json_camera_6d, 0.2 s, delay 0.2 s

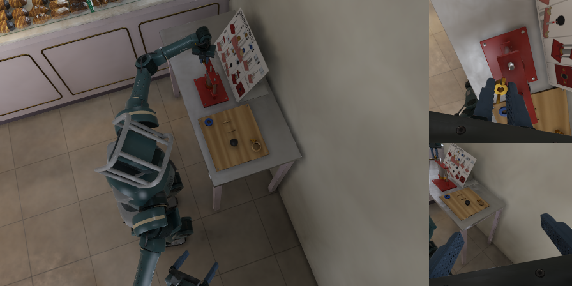R -48 393 1213, 51 -56 66, 84 17 -52, 110. L -52 -420 1864, -1 37 93, 98 19 -7, 17. Base. Camera 1819, 1 -36 -93
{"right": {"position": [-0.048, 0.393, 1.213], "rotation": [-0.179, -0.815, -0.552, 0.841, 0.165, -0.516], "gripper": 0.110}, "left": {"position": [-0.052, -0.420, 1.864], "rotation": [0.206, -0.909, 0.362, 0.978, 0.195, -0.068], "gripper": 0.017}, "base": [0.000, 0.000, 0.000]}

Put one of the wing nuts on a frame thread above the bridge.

{"right": {"position": [-0.048, 0.394, 1.213], "rotation": [-0.179, -0.814, -0.552, 0.840, 0.165, -0.516], "gripper": 0.110}, "left": {"position": [-0.039, -0.426, 1.866], "rotation": [0.176, -0.916, 0.360, 0.984, 0.167, -0.056], "gripper": 0.009}, "base": [0.000, 0.000, 0.000]}
